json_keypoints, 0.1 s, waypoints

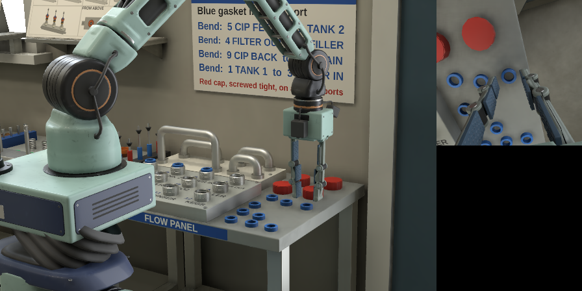R 507 -206 45, 0 0 -100, 0 -100 0, 39. Base. Camera -889 -911 527, 81 54 -24, 55 -83 -2
{"arm": {"points": [507.0, -206.4, 165.1, 506.7, -176.5, 45.2, 506.5, -235.5, 45.0]}, "base": [0.0, 0.0, 0.000]}

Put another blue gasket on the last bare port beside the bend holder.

{"arm": {"points": [505.9, -205.2, 156.7, 505.9, -175.7, 36.7, 505.9, -234.7, 36.8]}, "base": [-0.3, 0.0, 0.000]}
